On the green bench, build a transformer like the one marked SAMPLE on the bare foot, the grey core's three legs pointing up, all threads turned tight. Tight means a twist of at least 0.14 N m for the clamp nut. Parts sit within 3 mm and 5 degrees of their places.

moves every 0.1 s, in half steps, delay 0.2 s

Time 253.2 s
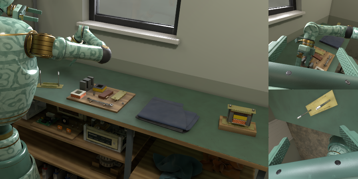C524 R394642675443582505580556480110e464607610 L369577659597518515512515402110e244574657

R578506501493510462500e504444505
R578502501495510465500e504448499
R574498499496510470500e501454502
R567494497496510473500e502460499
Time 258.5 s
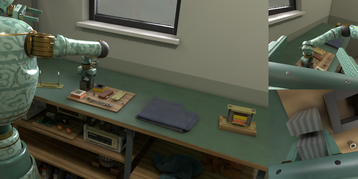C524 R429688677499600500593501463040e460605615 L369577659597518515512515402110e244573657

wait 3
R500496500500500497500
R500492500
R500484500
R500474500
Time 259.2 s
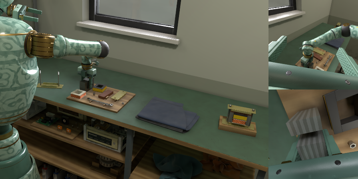C524 R429687677499600500593501463040e460604616 L370577660597518515512515402110e244573657

R498462501
R496456501
R497458500
hold
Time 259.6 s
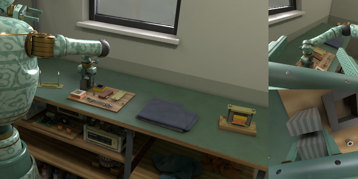C524 R430684677500600500593500463040e461603615 L370577660597518515512515402110e244573657

R499484498
hold
hold
hold
R497486497
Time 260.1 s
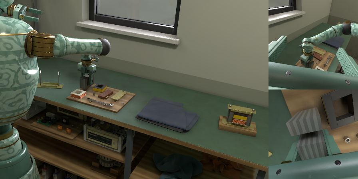C524 R429681677500600500593500463040e462601615 L370577660597518515512515402110e244573657

R496484498
hold
hold
hold
R499462498
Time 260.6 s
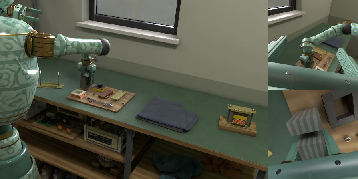C524 R429681677500600500593500463040e462601615 L370577660597518515512515402110e244573657

R496434498500498500500
R489416499500486500500
R480420498500474500500
R474430500500468500500
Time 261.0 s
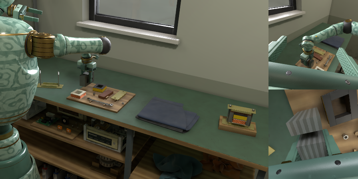C524 R429674677500600500594500465040e463596615 L370577660597518515512515402110e244573657

R470440498500464500500
R468450498500462500500
R462458497500462500500
R455470498500464500500
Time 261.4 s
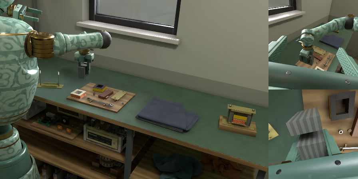C524 R425663677500600500599500485040e462590615 L370577660597518515512515402110e244573657

R449478498500464500500
R446486497500464500500
R445488499500462500500
R445488499501462502500
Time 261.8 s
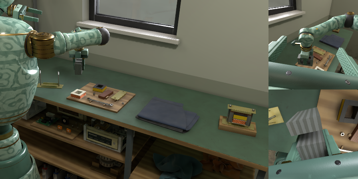C524 R416658676500600500599500513040e459587619 L370577660597518515512515402110e244573657

R443488497501464502500
R443488497500464500500
R445488499500464500500
R445488499500464500500
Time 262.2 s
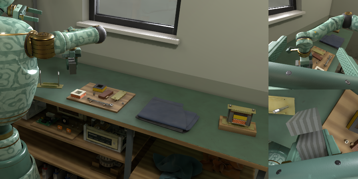C524 R403658676500600500590500543040e453587625 L370577660597518515512515402110e244573657

R445488499500462500500
R445488496500462500500
R443488497501464502500
R443488497503464500500
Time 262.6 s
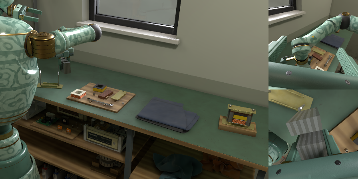C524 R392659676500600499575500566040e446586630 L370577660597518515512515402110e244573657

R445488499502464499500
R446488497500462500500
R446488497500462500500
R446488497500464500500
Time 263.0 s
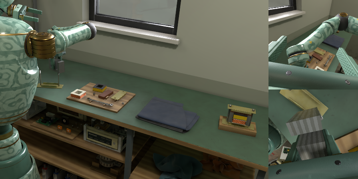C524 R380659675500600500554500584040e438585635 L370577660597518515512515402110e244573657

R445488499500464500500
R445488499500464500500
R445488496500462500500
R448488496501464502500
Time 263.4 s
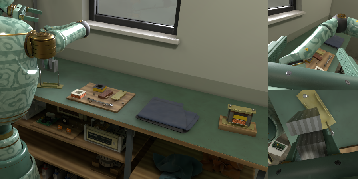C524 R370659675500600500532500595040e431585638 L370577660597518515512515402110e244573657

R452488498501468502500
R462488497502474499500
R472490497502482499500
hold
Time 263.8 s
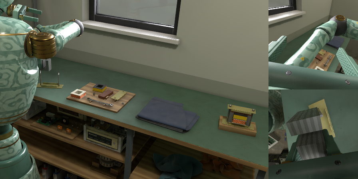C524 R359659675499600500506500600040e422585640 L369577660597518515512515402110e244573657

hold
R500486497500500500500
hold
R499488498
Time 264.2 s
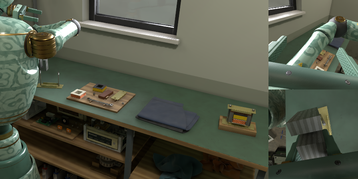C524 R355659674500600500498500600040e418585641 L369577660597518515512515402110e244573657

R503490500
R519492508500498500500
R536496519500496500500
R548498528500496500500
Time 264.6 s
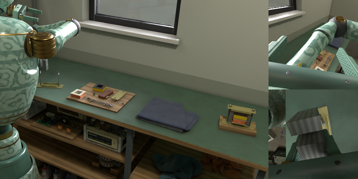C524 R356659675500600500497500600040e419585641 L369577660597518515512515402110e244573657

R548500528500496500500 L500498497
R542504523500496500500
R530510514500496500500
R515516506
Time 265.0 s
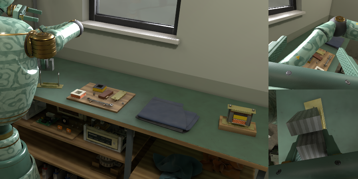C524 R364661680500600499495501600040e423586640 L370577660597518515512515402110e244573657

R503520500
R499534498
R500546497
R501556494
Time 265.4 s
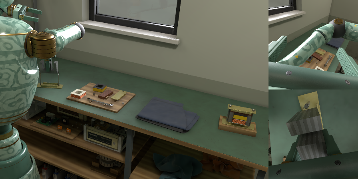C524 R368667683500600499493501600040e424589640 L370577660597518515512515402110e244573657

R500556497
R500546497
R499530496
R500508497
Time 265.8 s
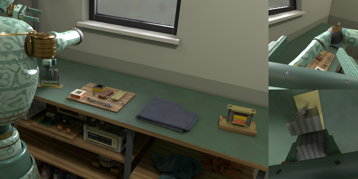C524 R368682683499600499493501600040e421600640 L370577660597518515512515402110e244573657

R500494497
hold
hold
R499488498
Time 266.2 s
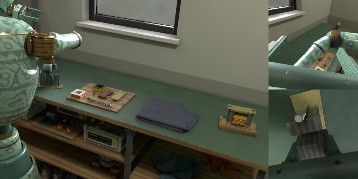C524 R368686683499600499493501600040e420602640 L369577660597518515512515402110e244573657

R497490500
R497494500
R499496498
R500498497
R500498497
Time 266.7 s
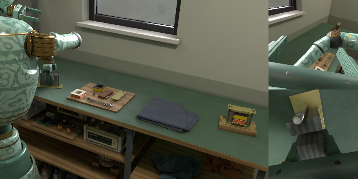C524 R368687683499600499493501600040e420602640 L369577660597518515512515402110e244573657

R499500498
R499500498
R499496498
R500492497
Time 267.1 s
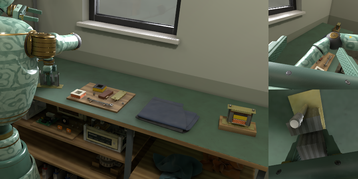C524 R368689683499600499493501600040e419604640 L369577660597518515512515402110e244573657

R500492497500500497500
hold
hold
R500502497502500499516
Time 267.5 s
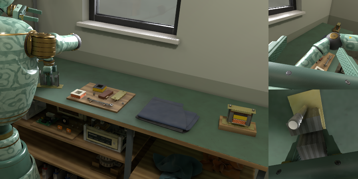C524 R368689683499600499493501600040e419604639 L369577660597518515512515402110e244573657

hold
hold
hold
hold
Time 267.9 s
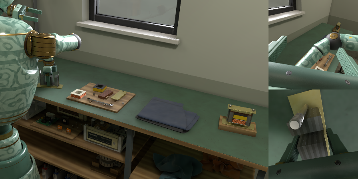C524 R368690683499600500493500600056e419604639 L369577659597518515512515402110e244573657

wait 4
R500500500
hold
hold
hold
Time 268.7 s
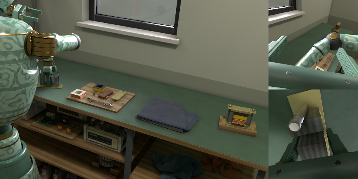C524 R368690683500600500493500600056e419604640 L369577660597518515512515402110e244573657

R502472499
R502442499
R506418495500504500500
R516410487500508500500
R534414478500512500500
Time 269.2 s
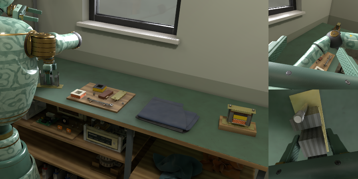C524 R368684683500600500493500600056e421601640 L369577660597518515512515402110e244573657

R553424464498518501500
R572450452498520501500
R584474445498520501536
R591492441497520500500
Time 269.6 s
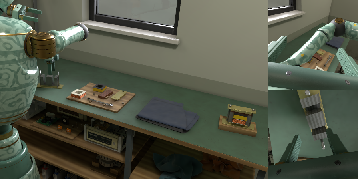C524 R377665677499600501504499600056e437586635 L369577660597518515512515402110e244573657

R593498440499520498500
R592500438499518498500
R592500438497518500500
R592502438497520500500
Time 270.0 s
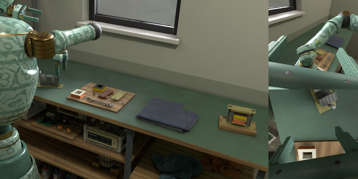C524 R396663666500600501518499598092e455584623 L369577660597518515512515402110e244573657

R590508440497518500500
R581524447499516498500
R563540457499512498500
R537548475499508498500
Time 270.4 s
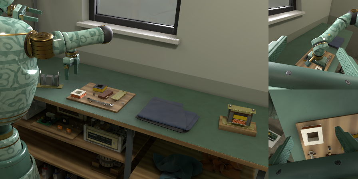C524 R415664654500600500530500595092e469585607 L369577659597518515512515402110e244573657

R514542491
R503526497
hold
hold
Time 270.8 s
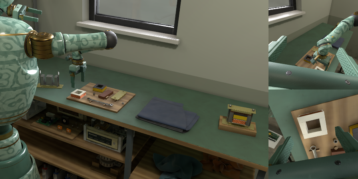C524 R422673650500600500535500594092e471589604 L369577660597518515512515402110e244573657

hold
R500522500500500500496
R500546500
R502558499500498500500
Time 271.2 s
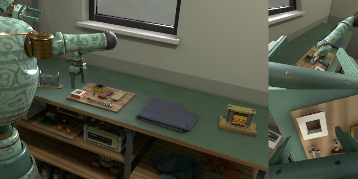C524 R422675650500600500535500594088e471590604 L369577659597518515512515402110e244573657

R502556499
R500548497
R500536497
R500520500
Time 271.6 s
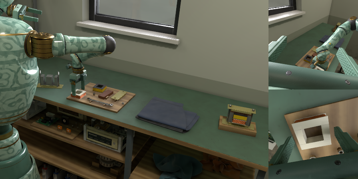C524 R422687650500600500534500594088e469596606 L369577660597518515512515402110e244573657

hold
hold
R499498498500500500460
R500498497500500500460
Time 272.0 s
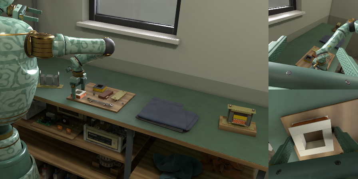C524 R422690650500600500534500594088e468598607 L369577660597518515512515402110e244573657

R500500500500500500460
R500500500500500500490
R500500500500500500490
R500500500500500500490
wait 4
R500472500
R496444501
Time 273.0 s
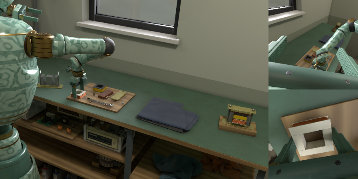C524 R422690650500600500534500594072e468598607 L369577659597518515512515402110e244573657

R484420508500496500500
R470408517500490500500
R453404531501484502500
R439412539501482502500
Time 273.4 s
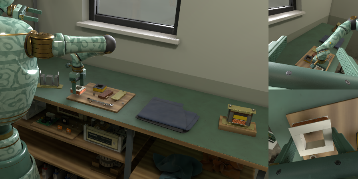C524 R421680650500600500533500594072e469593606 L370577660597518515512515402110e244573657

R424436549500480500500
R413462555500480500500
R407482560500482500500
R405492561500482500500
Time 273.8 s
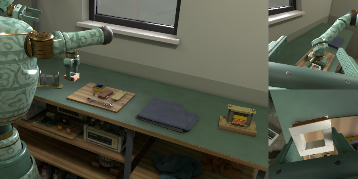C524 R406663659500600500519500598072e459584619 L370577659597518515512516402110e244573657

R404496560501482502500
R404496560501482502500
R409500559503482500500
R413506555503484500500
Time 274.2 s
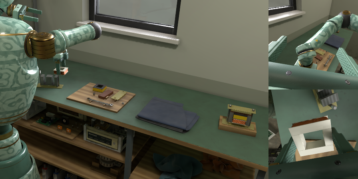C524 R389662670500600499507501600072e446584630 L369577660597518515512515402110e244573657

R433522544503488500500
R454536529501492502500
R479544515
R495540504502498499500
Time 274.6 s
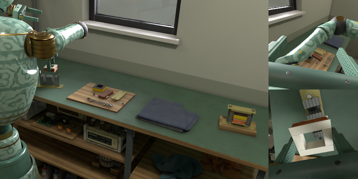C524 R369665682500600499495501600072e424590640 L369577660597518515512515402110e244573657

R503524500
hold
hold
hold
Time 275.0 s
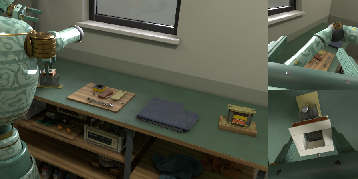C524 R368672683500600499494501600072e422593640 L369577660597518515512515402110e244573657

R502502499
R503506497
R503508497501498502500
R502508499
R500508497500500500500
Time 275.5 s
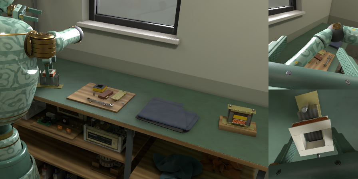C524 R368674683500600499494501600072e422594640 L369577660597518515512515402110e244573657

R500506497
R499502498
hold
hold
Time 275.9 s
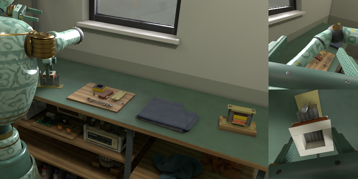C524 R368676683500600500493500600072e423595640 L369577660597518515512515402110e244573657

hold
R500508500
R500518500
R500528497
R500530497
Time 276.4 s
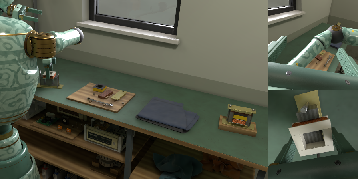C524 R368678683500600499493501600072e422597640 L369577660597518515512515402110e244573657

R500532497499500498500
R500530500
R502524499
R502514499
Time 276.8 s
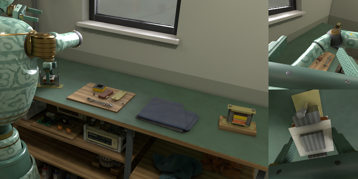C524 R368685683500600499493501600072e420602640 L369577660597518515512515402110e244573657

hold
hold
hold
R499502498500500500516
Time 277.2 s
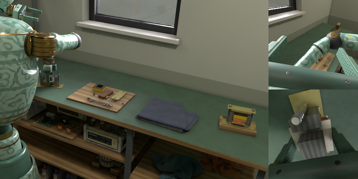C524 R368688683500600499493501600072e420603640 L369577659597518515512515402110e244573657

hold
hold
hold
hold
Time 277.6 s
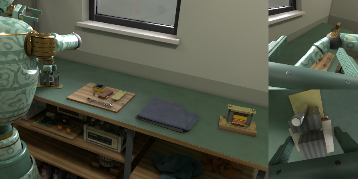C524 R368688683500600499493501600088e420603640 L369577660597518515512515402110e244573657

hold
R502470499
R504440499
R519418498499504506500
R535412495500508510500
R559418493501510514500
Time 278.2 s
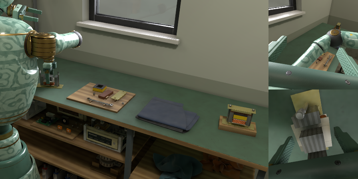C524 R368682683500600500493500600088e421599640 L369577660597518515512515402110e244573657

R579436493500510516504
R595462490500510516500
R604484488500510516500
R606496488501510514500
